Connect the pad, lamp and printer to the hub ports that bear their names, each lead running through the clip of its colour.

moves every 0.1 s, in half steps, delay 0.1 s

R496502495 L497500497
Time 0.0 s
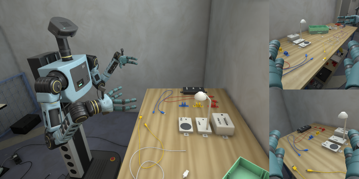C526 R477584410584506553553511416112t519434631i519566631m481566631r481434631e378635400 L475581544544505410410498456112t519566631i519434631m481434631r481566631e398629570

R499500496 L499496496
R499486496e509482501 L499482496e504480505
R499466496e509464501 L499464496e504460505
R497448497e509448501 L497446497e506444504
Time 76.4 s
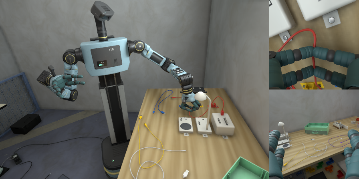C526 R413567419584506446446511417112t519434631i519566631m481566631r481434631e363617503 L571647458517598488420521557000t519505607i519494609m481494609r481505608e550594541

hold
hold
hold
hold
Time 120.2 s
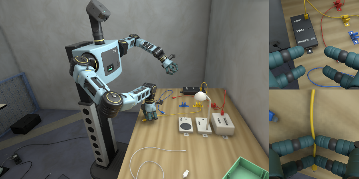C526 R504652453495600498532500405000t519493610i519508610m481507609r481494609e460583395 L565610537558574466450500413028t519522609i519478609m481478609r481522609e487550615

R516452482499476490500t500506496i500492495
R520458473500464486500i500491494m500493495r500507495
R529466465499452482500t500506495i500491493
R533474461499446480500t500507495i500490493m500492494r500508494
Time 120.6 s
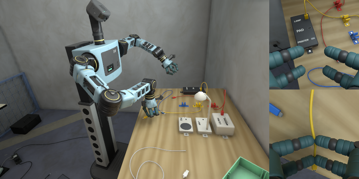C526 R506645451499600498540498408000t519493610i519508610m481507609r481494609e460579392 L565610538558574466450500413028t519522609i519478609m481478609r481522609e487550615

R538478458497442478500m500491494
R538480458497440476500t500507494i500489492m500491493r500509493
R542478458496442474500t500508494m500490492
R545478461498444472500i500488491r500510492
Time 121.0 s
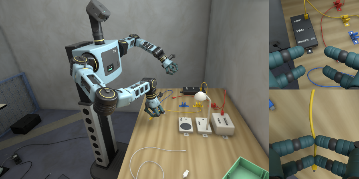C526 R513640444513599499569490428000t519493610i519508610m481506609r481494609e457574387 L565610537558574466450500414028t519522609i519478609m481478609r481522609e487550615

R558474467499452466500m500489491r500511491
R569470476502460459500t500508494i500488491
R587462486505472449500t500507495i500490492m500490492r500510492
R598458494508480444500t500508493i500488490m500488490r500512490
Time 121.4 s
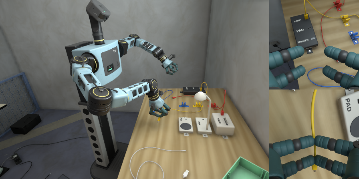C526 R523636439530595504584476451000t519494609i519507609m481506609r481494609e453571383 L565610537558574466450500413028t519522609i519478609m481478609r481522609e487550615

R603458501514488441500t500509493i500487489m500487489r500513489
R600460508518492443500
R585466516529494451500t500509492i500486488m500486488r500514488
R566474523539496460500m500485487
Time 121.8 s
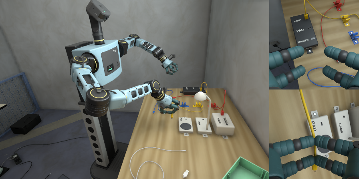C526 R541629439557581514577453456000t519494609i519506609m481506609r481494609e451572383 L565610537558574466450500413028t519522609i519478609m481478609r481522609e487550615

R545482532551498473500t500510492i500485487r500515487
R530488538558500482500m500484486
R520492544563502487500t500510491i500485486m500484485r500516486
R518496544565502491500t500511491i500484486r500516485
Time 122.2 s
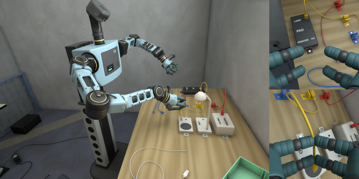C526 R550625443570565530569450448000t519495609i519506609m481506609r481494609e449576384 L565610537558574466450500413028t519522609i519478609m481478609r481522609e487550615

R518496544566504493500i500484485m500483484
R520494542566506493500t500511490r500516484
R524496539564510493500
R527496533564514493500
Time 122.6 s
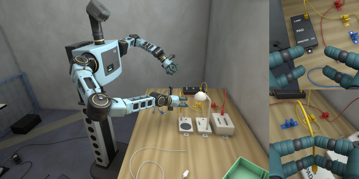C526 R554624451573546550566469432000t519495608i519506608m481506609r481494609e450580386 L565610537558574466450500413028t519522609i519478609m481478609r481522609e487550615

R530496526562518495500
R531496518560522497500
R534496509557528500500
R536496497551534503500
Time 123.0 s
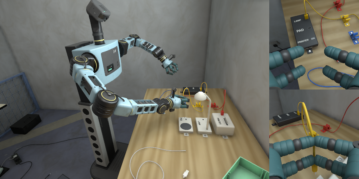C526 R560623457580522557558498419000t519495608i519506608m481506609r481494609e457579389 L565610537558574466450500413028t519522609i519478609m481478609r481522609e487550615

R538498482545542504500
R540500468537548505500
R542502456527552504500
R543504447515556506500
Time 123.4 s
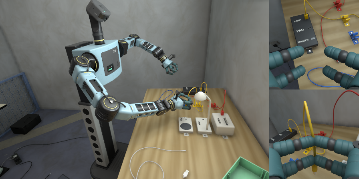C526 R567622455590509542539523411000t519495608i519506608m481506609r481494609e455590396 L565610537558574466450500413028t519522609i519478609m481478609r481522609e487550615

R546504443501558504500
R546504441488558504500
R545504445476554499500
R541504450465550497500
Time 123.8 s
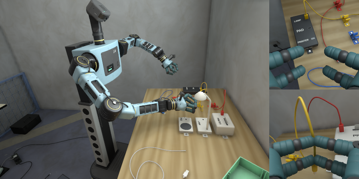C526 R575623445599510512509528404000t519495608i519506609m481506609r481494609e459593401 L565610537558574466450500413028t519522609i519478609m481478609r481522609e487550615

R536506458461540494500
R532510467463532493500
R521518479469520494500
R512522488479512495500
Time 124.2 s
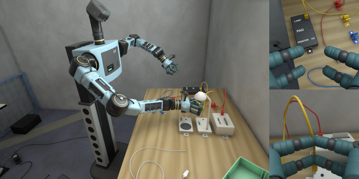C526 R582625437599507486485509402000t519495608i519506609m481506609r481494609e465593410 L565610538558574466450500413028t519522609i519478609m481478609r481522609e487550615

R505522493488506498500
R501518496t500508493i500487489m500486488r500513488
Rt500506496i500491493m500490492r500509492
Rt500505497i500492494m500492494r500508494
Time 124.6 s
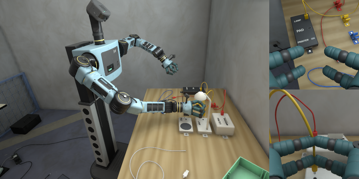C526 R584628435598503480480500402000t519495608i519506609m481506609r481494609e468594416 L565610537558574466450500413028t519522609i519478609m481478609r481522609e487550615

hold
R496498501
hold
hold
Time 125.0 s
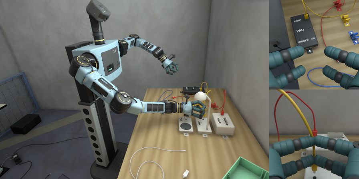C526 R585629435598503480480499402000t519495609i519506609m481506609r481494609e468594416 L565610537558574466450500413028t519522609i519478609m481478609r481522609e487550615

hold
hold
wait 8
R498502498
R496504499
